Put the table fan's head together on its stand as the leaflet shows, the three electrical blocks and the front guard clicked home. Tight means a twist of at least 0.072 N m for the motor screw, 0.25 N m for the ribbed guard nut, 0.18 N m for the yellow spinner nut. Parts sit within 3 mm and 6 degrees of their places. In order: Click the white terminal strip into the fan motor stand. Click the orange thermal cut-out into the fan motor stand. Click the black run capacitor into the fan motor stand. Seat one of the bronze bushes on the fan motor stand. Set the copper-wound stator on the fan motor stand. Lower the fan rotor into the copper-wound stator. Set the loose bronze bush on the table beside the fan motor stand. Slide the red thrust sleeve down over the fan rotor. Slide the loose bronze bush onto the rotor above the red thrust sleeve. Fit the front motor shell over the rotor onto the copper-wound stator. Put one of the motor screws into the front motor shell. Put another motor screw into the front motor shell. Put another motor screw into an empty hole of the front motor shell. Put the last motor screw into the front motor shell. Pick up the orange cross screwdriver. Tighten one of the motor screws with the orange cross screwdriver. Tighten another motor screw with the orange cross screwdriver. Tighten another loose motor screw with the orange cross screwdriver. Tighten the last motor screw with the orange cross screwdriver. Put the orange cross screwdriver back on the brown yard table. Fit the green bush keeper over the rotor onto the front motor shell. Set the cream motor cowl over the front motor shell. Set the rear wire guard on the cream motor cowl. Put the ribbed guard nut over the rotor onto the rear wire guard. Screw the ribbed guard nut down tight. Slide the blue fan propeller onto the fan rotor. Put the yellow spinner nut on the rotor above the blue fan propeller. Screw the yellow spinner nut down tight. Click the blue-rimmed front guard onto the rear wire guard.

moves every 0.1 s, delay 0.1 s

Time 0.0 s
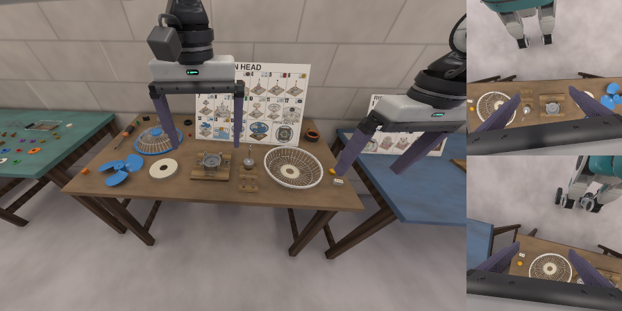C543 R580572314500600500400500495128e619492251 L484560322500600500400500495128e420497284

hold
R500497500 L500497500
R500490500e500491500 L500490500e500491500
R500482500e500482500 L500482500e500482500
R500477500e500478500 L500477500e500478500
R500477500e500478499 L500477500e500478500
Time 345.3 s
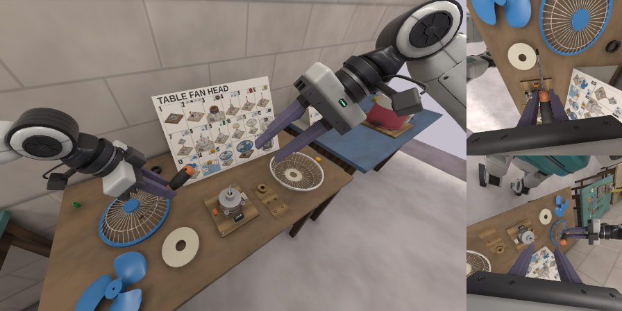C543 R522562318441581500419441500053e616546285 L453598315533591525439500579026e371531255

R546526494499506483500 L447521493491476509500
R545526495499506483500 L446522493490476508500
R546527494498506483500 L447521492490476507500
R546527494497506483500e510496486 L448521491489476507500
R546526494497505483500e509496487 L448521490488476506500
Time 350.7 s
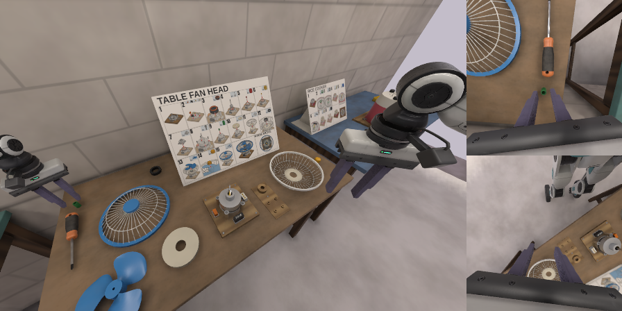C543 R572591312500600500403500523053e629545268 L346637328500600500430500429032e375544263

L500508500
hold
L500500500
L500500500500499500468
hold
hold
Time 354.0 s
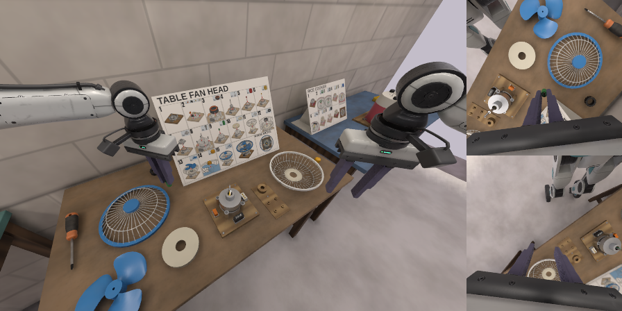C543 R572591312500600500403500523053e629544268 L450602329500600500404500529013e391523280

L552486500500514499500e535490520
L551485500501515499500e536491518
L551485499501515499500e537493516
L551486499500515500500e540495515
L550489500500514500500e541497513
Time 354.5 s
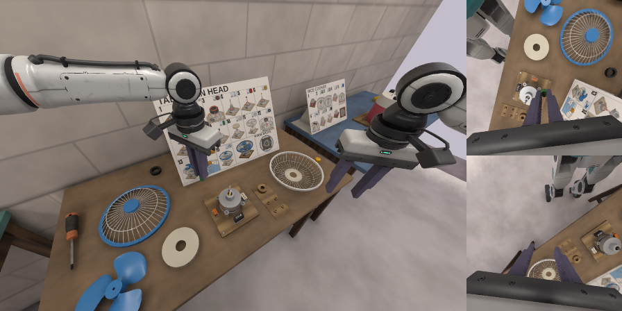C543 R572591312500600500403500523053e629544268 L481593329499600500418500557013e416518293

L548495500500513499500e540500511
L534505499500511499500
L519512500500508499500
L508510500
L502504500501501500500
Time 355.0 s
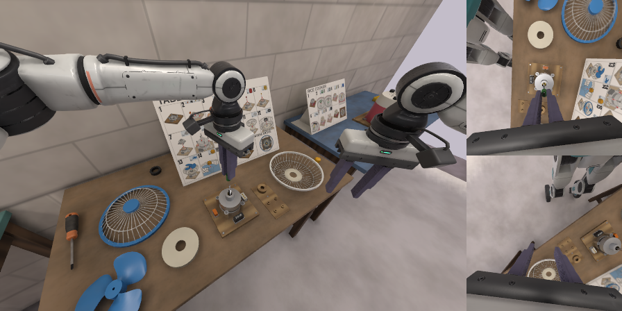C543 R572591312500600500403500523053e629544267 L497595329500600499429501570013e429519297

hold
hold
hold
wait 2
L500509501
L500519502
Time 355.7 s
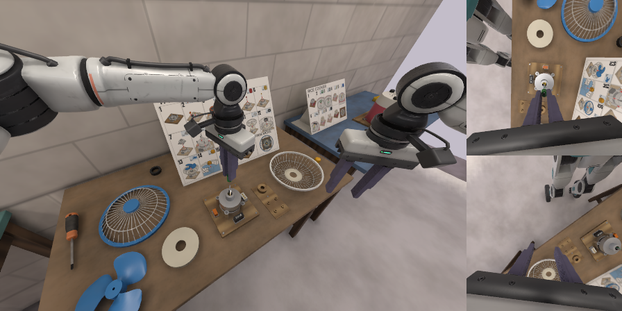C543 R572591312500600500403500523053e629544267 L497595329500600500429500570013e429520297

L500525502
L500525501
L500521500
L500514499e501504501
L500507499
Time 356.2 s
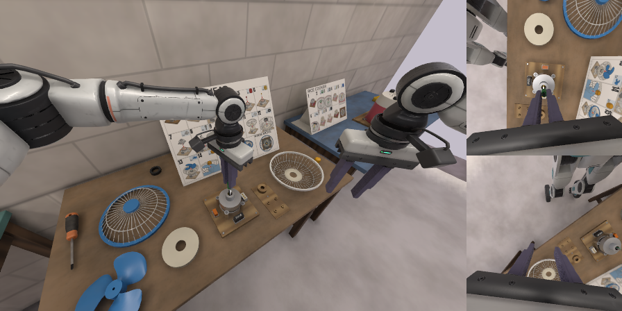C543 R572591312500600500403500523053e629544267 L497607329500600500429500570013e430526299

L500502500
hold
hold
L500507500
L500515500
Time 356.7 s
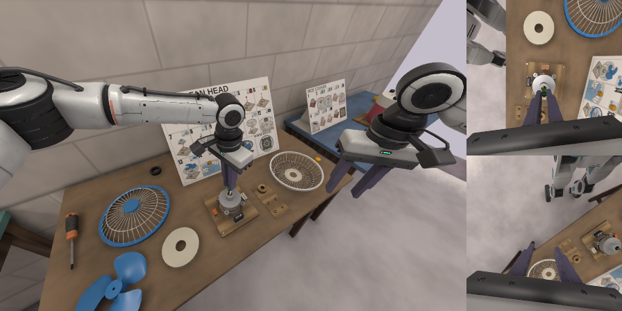C543 R572591312500600500403500523053e629544267 L497609329500600500429500570013e430526299

L500520500
L500520500
L500516500
L500510500
L500505500
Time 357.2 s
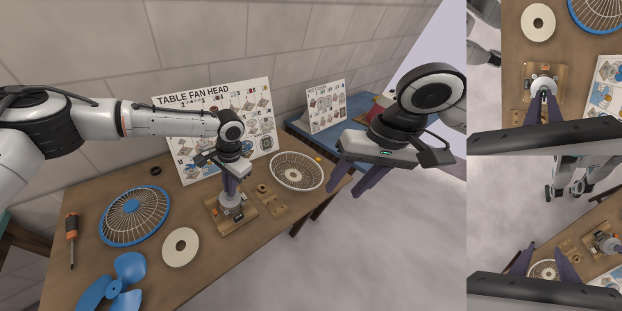C543 R572591312500600500403500523053e629544267 L497619329500600500429500570013e431532300

hold
hold
L500500500
L500500500500500500510
L500500500500500500507
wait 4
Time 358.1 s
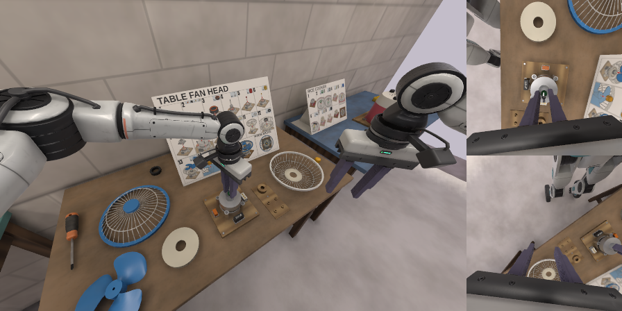C543 R572591312500600500403500523053e629544267 L497619329500600500429500570023e431532300

hold
hold
L500486500
L500471500e499483498
L500464500e499479497
L498466498e496481496
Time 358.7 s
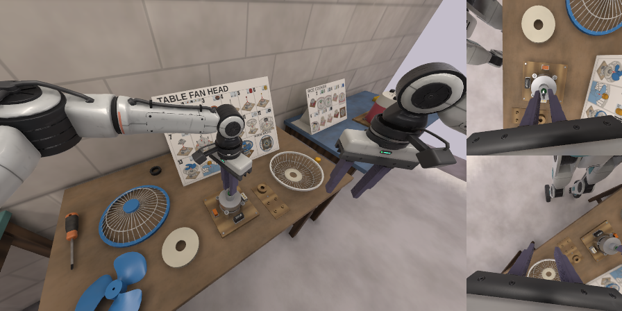C543 R572591312500600500403500523053e629544267 L497611329500600501429500570020e430526299

L491478492500501500500
L483492484499502500540
L474506478499503500540
L469516474500504500540
L467522471500504500540
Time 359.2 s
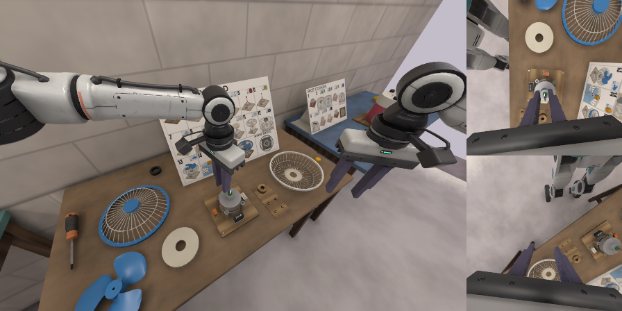C543 R572591312500600500403500523053e629544267 L490604323500600500431500572020e421523296

L468524470499504500540e468505489
L467525470499504500540
L467524471499503500540
R500500500 L467524470499503501540
L468525471500504501521
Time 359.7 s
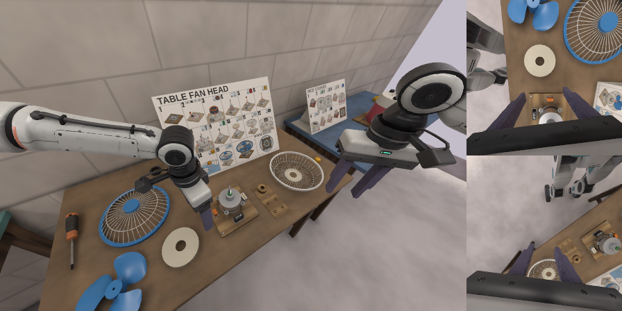C543 R572591312500600500403500523053e629544267 L472617307501600500436500577107e403527289

L471528474500504500500
L476529478500503500500e480512487
L484526486499503501500e490510494
L492522493e499510500
L497513498
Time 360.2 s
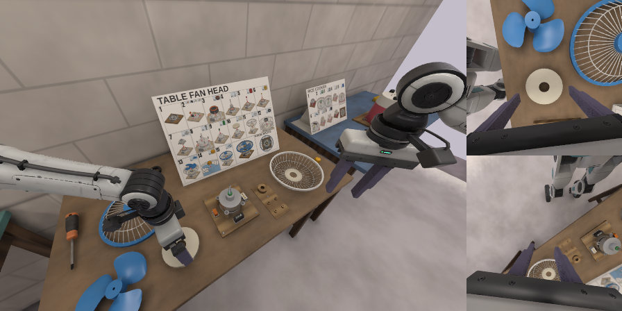C543 R572591312500600500403500523053e629544268 L459632294500600500442500581128e391534282

L499504500500500500500
hold
hold
hold
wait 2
L501511500
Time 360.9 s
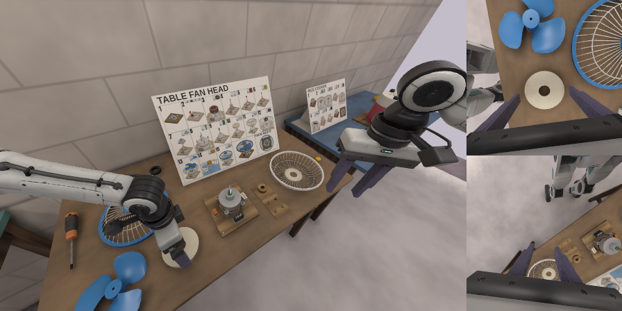C543 R572590312500600500403500523053e629544268 L458635293500600500442500581128e391535282

L501521501
L500521501
L499515500
L500508500
hold
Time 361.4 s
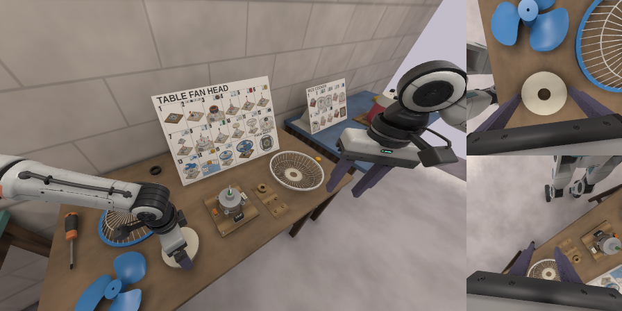C543 R572590312500600500403500523053e629544268 L458643294500600499442500581128e393540284

hold
L500500500500500500460
L500500500500500500460
L500500500500500500460
hold
L500500500500500500460
L500500500500500500490
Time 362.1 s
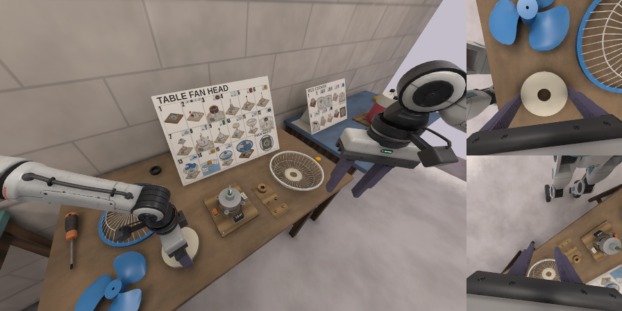C543 R572590312500600500403500523053e629544268 L458643294500600500442500581115e393540284

L500500500500500500490
L500500500500500500490
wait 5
L501486501500499500500
L503470503500497500500
L507459506500495500500e501477499
L512455509500494500500e506473502
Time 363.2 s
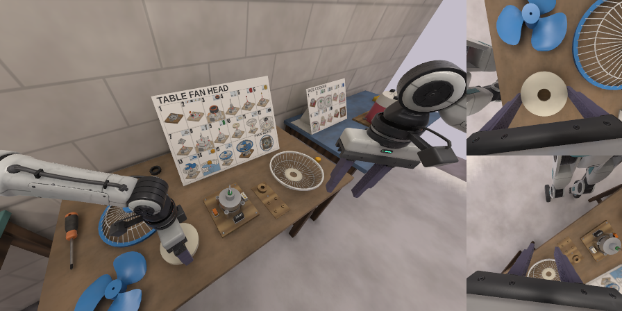C543 R572590312500600500403500523053e629544268 L459635295500600500439500579115e392537283

L515453513500494500500
L516454515500494500500
L518456516500494500500
L521460518500494500500
L524469522500494500500
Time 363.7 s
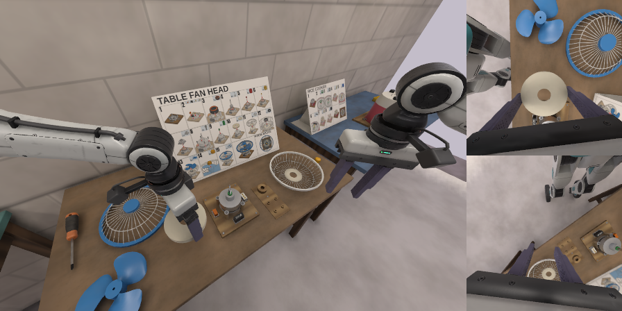C543 R572591312500600500403500523053e629544267 L468611302500600500430500572115e396524284

L528478525500494500500e530489514
L532488529500494500500e535493516
L536495532500494500500e539498517
L537497533500494500500
L536497533501494499500
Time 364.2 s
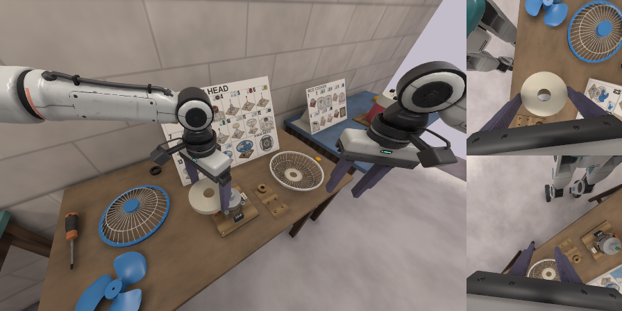C543 R572590312500600500403500523053e629544268 L485602318499600499423500563115e413519292

L531503527501495499500
L524513521501496500500
L513528512502497500500
L504538505e506516504
L500535501
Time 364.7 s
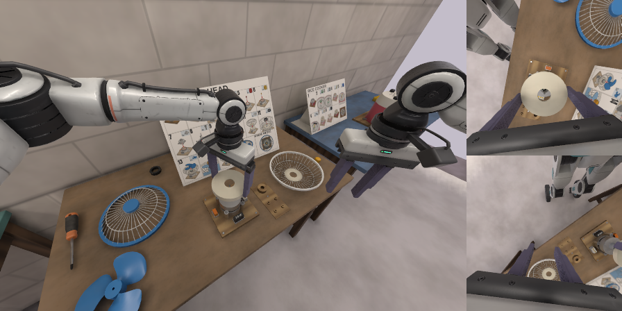C543 R572591312500600500403500523053e629544267 L497612329500600500418500557115e431527299

L499526500
L499514500
hold
L500500500
hold
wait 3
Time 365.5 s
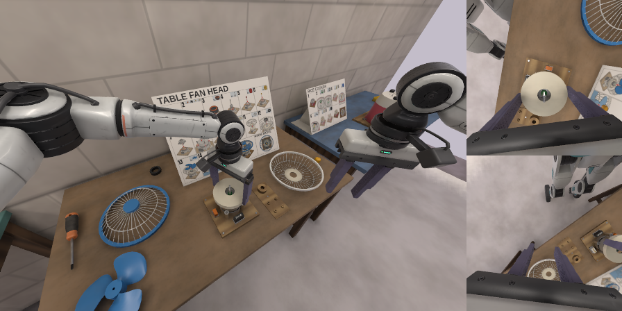C543 R572591312500600500403500523053e629544267 L497619329500600500418500557115e431531299

L500505500
L500509500
L500509500
L500507500
hold
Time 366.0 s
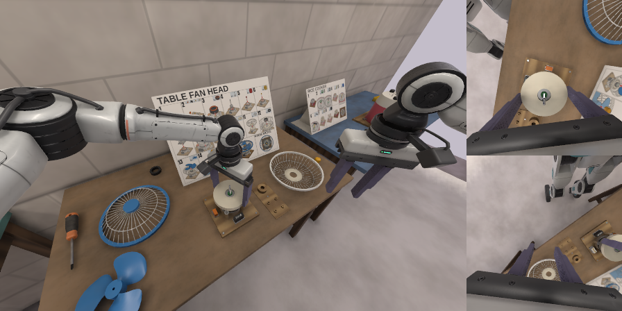C543 R572591312500600500403500523053e629544267 L497622329500600500418500557115e432533300

L500501500
hold
hold
L500506500
L500512500
L500513500
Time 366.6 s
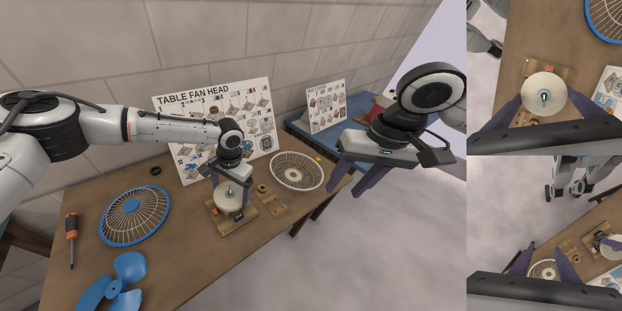C543 R572591312500600500403500523053e629544268 L497624329500600500418500557115e432533300

L500509500
L500505500
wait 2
L500500500
L500500500500499500513
hold
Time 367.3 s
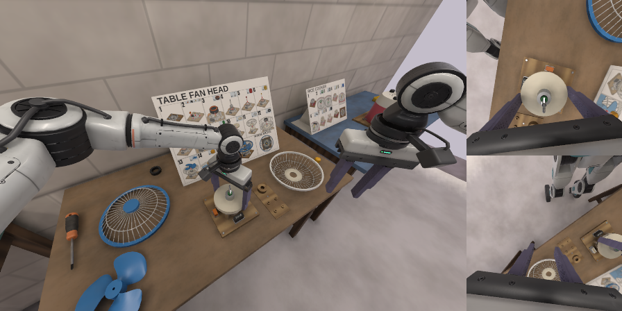C543 R572591312500600500403500523053e629544268 L497628329500600500418500557115e432536300

L500500500500500500500
hold
hold
hold
R505508509501505503475 L500484500e499488499
R511517519502510507500 L500468500e497480498
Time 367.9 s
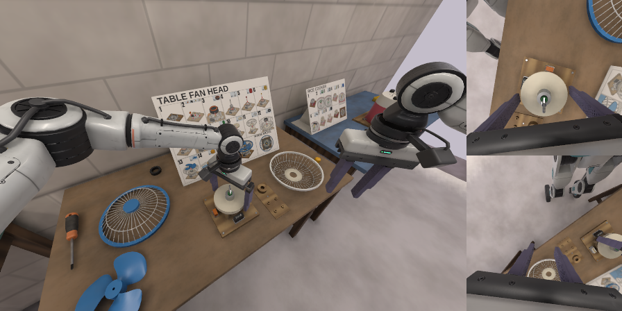C543 R572591313499600500403499523053e630544267 L497627329500600500418500557128e432534300

R514521523503513509500 L501456500e496476497
R514521524504514509500 L499452499e495475496
R514522525505515509500 L494456499500498500500e492477495
R515522526505515509500 L487465496499497500500e485481493
R515521526506514508500 L473475491499495500500
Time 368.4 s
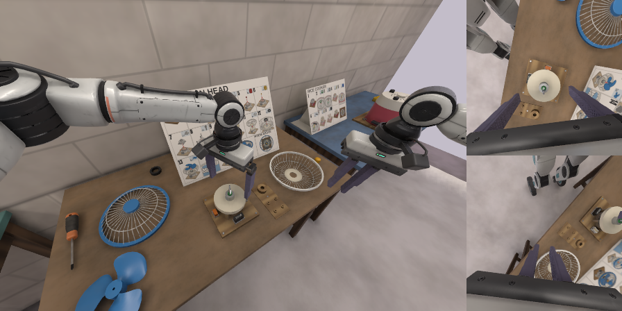C543 R579602324485599507412483544028e633546260 L496606329500600501417500556128e429524298

R515521526506514508500 L459483488500494500500
R514522526507514508500 L452489485500493500500
R514523526507514507500 L450493484499493500500e454492479
R514524524508515507500 L449495484499493501500
R512525521508514507500 L449495485499493501500
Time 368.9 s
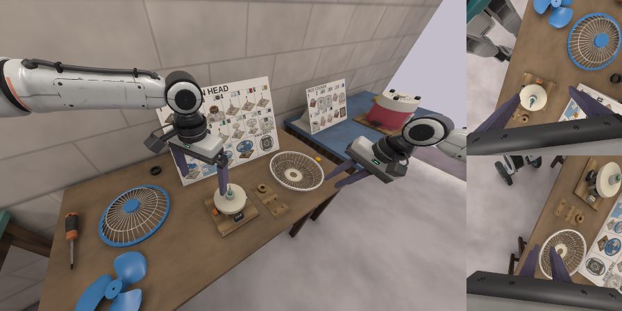C543 R587614339474594523430465563028e635548255 L475596322501600501411500546128e408517289

R508525514507511505500 L449495484499493501500
R504521508505508503500 L449494484499493501500
R501512503 L449494484500493500500e463503464
R501504500501502500500 L449495484500493500500e465504461
R500500500 L450495484499493501500
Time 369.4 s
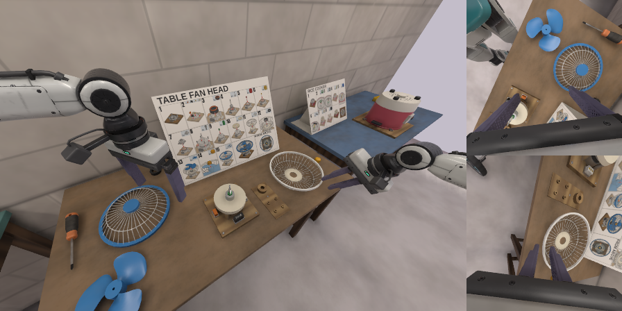C543 R591625346471588537446453570028e635550252 L447593313501600501406500534128e384518271

R500500500500500500500 L451495485499493501500
R499500500 L458496487499494501500
L468496490499495501500
L483498495
L494499499
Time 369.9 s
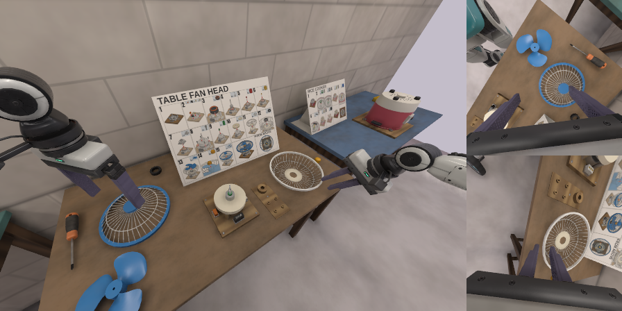C543 R591625346472588537447453570028e636550252 L423591305501600500402501522128e370525251

hold
hold
R498509503
R495517506
R494521508
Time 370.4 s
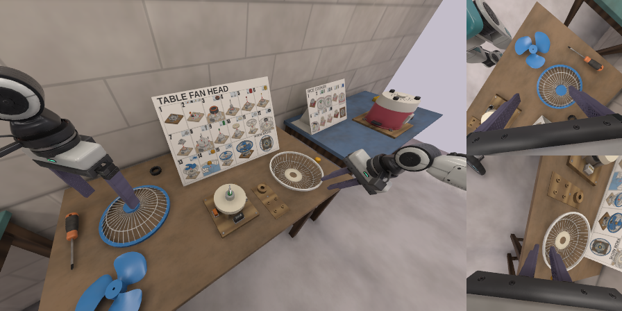C543 R590627346472588538446453570028e635551252 L422591305500600500402500522128e370525251

R495520508
R496516506
R496511505
hold
hold
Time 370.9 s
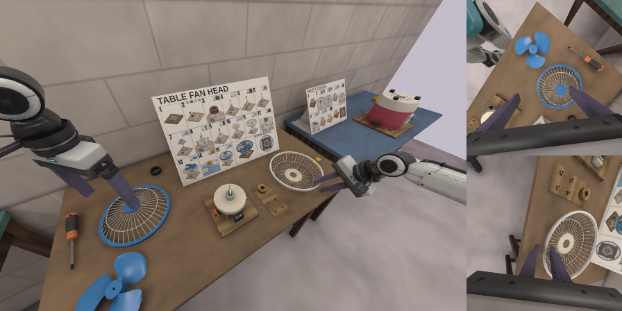C543 R587636350472588537447453570028e632556257 L422591305500600500402500522128e370525251

R501500500
R500500500500500500472
hold
hold
hold
hold
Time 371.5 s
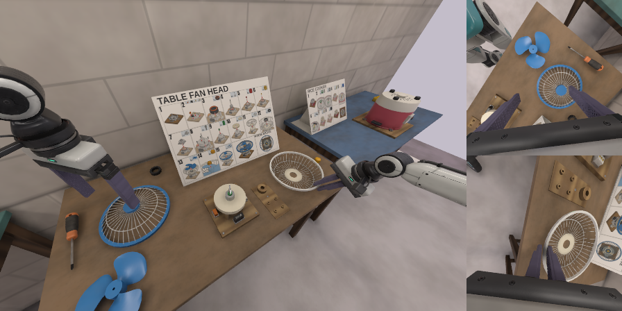C543 R587636350472588537446453570009e632556257 L422591305500600500402500522128e370525251

hold
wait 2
R498485500500498500500
R495469498500495500500
R490458496501493501500 L500500499
R484454493501492501500
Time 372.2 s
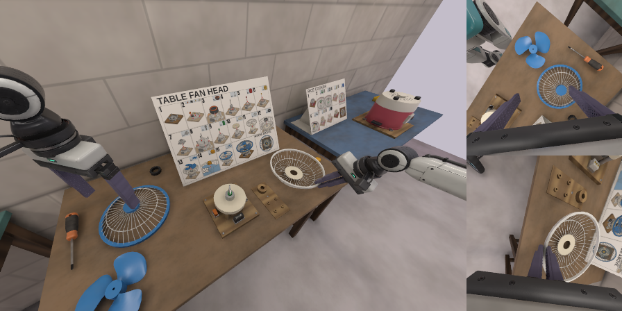C543 R586630350471589536444454569008e633555257 L422591305500600499402500522128e370525251

R481452492501491500500
R479453491500490500500
R476455490500490501500
R474457489500490501500
R470464488500491501500e498493508
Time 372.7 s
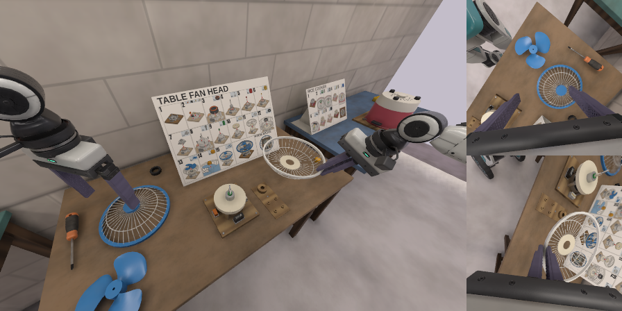C543 R576605345465589530433454558008e634549257 L422591305500600499402500522128e370525251

R465473486500492501500e497493510
R460483483501491501500
R456490481500491501500
R453495480500491501500
R452498480500490501500
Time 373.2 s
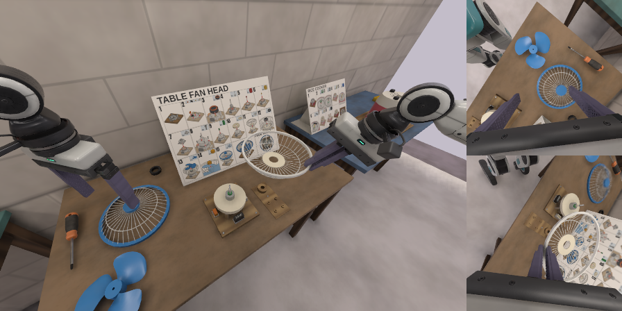C543 R556592336460589524424454546008e631547264 L422590305500600500402500522128e370525251

R452497479500490501500
R452495479500491501500
R455495481500491501500
R461498483500491501500
R474508488500493501500
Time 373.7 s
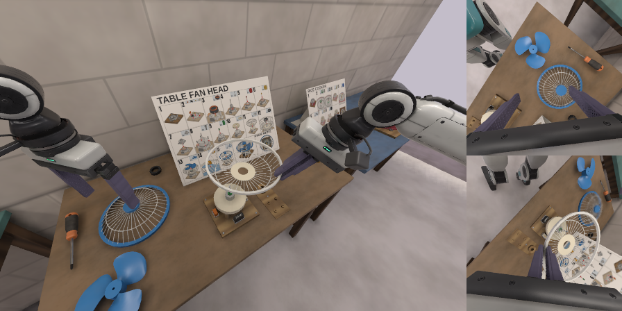C543 R529590324457589516417454530008e620550279 L423590305500600500402500522128e371525251

R486515493500496501500
R495511497500498501500
hold
hold
hold
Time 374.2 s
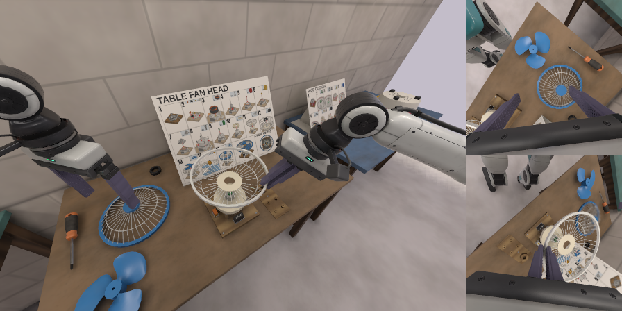C543 R523594321456589513415454526008e619553280 L423590305500600500402500522128e370525251

R500500501501500501500
hold
R500499500500500501500
hold
hold
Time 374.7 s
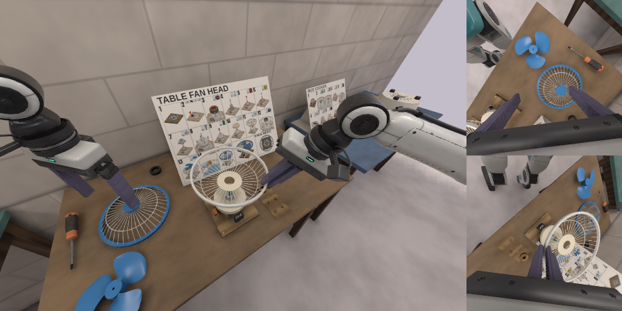C543 R523594321455588513415453525008e619553280 L422590305500600500402500522128e370525251

R500500500
R500502500
R499510499501500499500
R499519498502500497500
R499524498e500505498
R499524499
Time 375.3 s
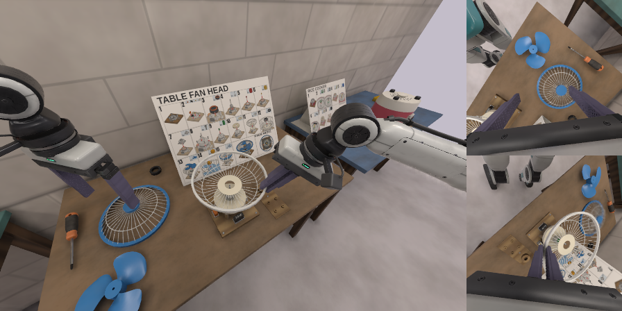C543 R523600320458589515414455525008e619554280 L422590305500600500402500522128e370525251

R501522500
R501517500
R500509500
hold
hold
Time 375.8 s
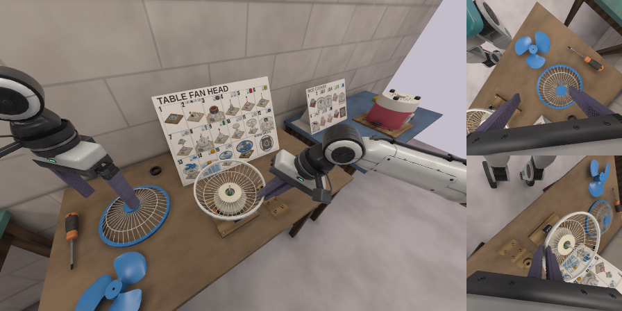C543 R523609320458589515414455525008e619558278 L422591305500600499402500522128e370525251

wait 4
R499503500
R499506500
R500507500
R500504501
R500502501500500500500
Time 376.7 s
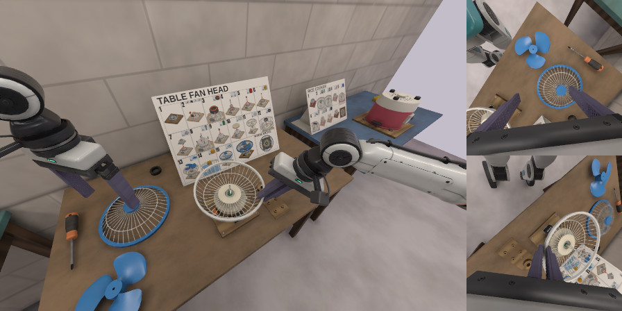C543 R523611320458589515414455525008e619559278 L422591305500600500402500522128e370525251

hold
hold
hold
R500504500
R501509499
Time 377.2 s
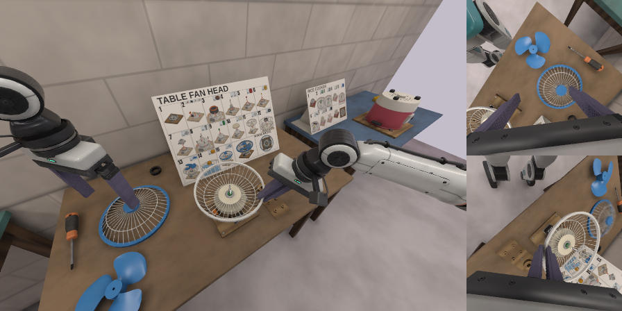C543 R523612321458590515414456525008e619559278 L422591305500600500402500522128e370525251

R501510499
R500508500
hold
hold
hold
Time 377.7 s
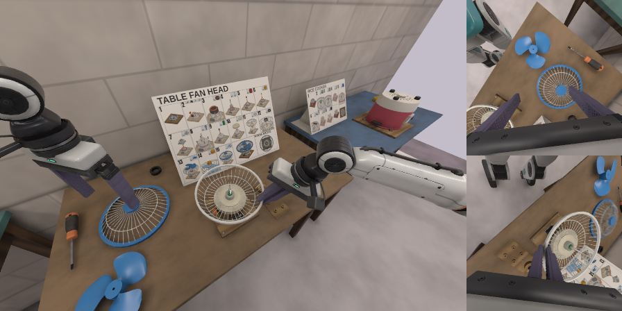C543 R523616321458589515414455525008e619560278 L422591305500600500402500522128e370525251

R500501499500500500518
hold
hold
R500500500
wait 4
R506487498
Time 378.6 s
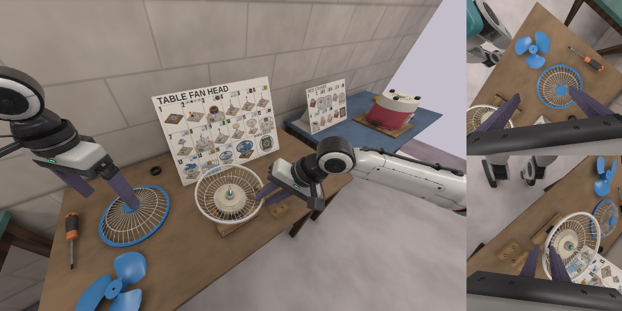C543 R523616320458589515414455525026e619561277 L422591305500600500402500522128e370525251

R513475496499500499500
R520472495498502496500
R527475494497504492500
R537477493496506489500
R545480492494507488500
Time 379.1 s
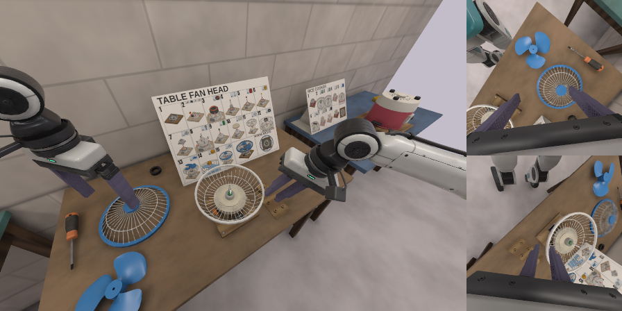C543 R534604318466593514412463530026e623552275 L423591305500600500402500522128e370525251

R550482492493507487500
R552484493493507487500e510482489
R551484493493507487500
R550485492493507488500
R542487493494506489500
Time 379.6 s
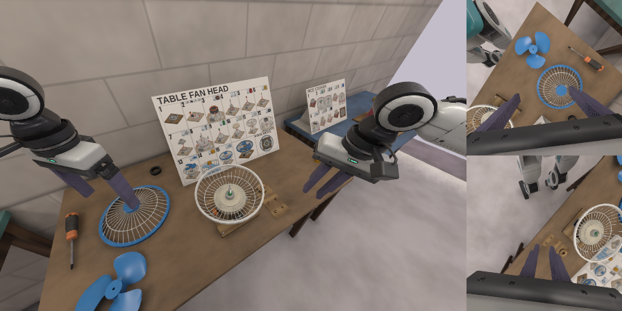C543 R561594314490599505411489545026e629544269 L422591305500600500402500522128e370525251

R532490494495505492500
R518495497497503495500
hold
hold
hold
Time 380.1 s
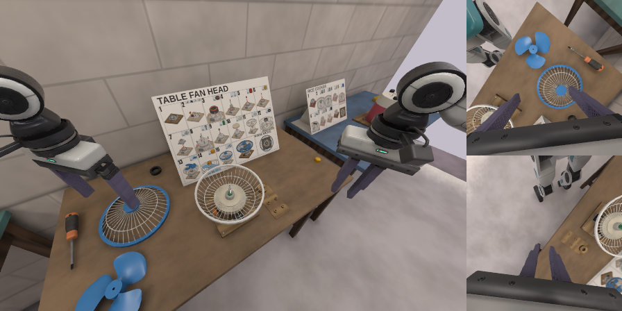C543 R572591312500600500414500550026e629543267 L422591305500600500402500522128e370525251

hold
hold
B500500495
B500500487
B500500478
R501500500 L501500501 B500500469
